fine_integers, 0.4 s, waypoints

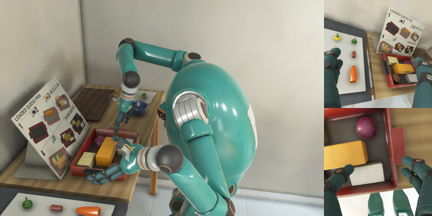R 354 23 103, 23 -3 -97, -9 -100 1, 87, tips 0 -53 146, 12 51 147, -12 51 147. L 271 477 254, 86 -35 -37, -19 -89 41, 126, tips 0 75 145, 12 -74 147, -12 -74 147. Base. Camera 2 1232 824, 12 -89 -45, -99 -16 3
35395,2304,10336,31002,-1361,3591,8711,0,-5319,14579,1151,5076,14678,-1152,5128,14701,27103,47652,25372,22734,827,14044,12610,0,7510,14547,1152,-7410,14653,-1152,-7410,14652,0,0,0

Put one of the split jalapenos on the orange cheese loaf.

39807,-6368,12254,30189,-4930,3706,6182,0,-4272,14581,1151,3511,14678,-1151,3666,14701,27108,47624,25383,22740,828,14043,12610,0,7515,14544,1152,-7410,14652,-1151,-7410,14652,-9,-2,2
